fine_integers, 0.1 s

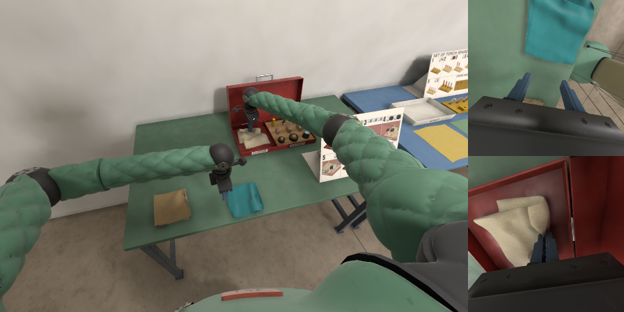R 958 -326 32, -9 0 -100, 100 0 -9, 3. L 544 -80 117, 1 0 -100, -100 -3 -1, 59. Base. Head -14 49. Camera 142 -22 795, 63 -16 -76, -25 -97 0
95807,-32607,3154,-21746,-21768,1018,338,54434,-7999,11729,-22543,21790,-20,5923,0,0,0,-2490,8491

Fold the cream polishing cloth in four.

95698,-32698,3132,-21745,-21760,1003,246,54442,-7994,11739,-22547,21795,-25,5923,-4,11,2,-2490,8489
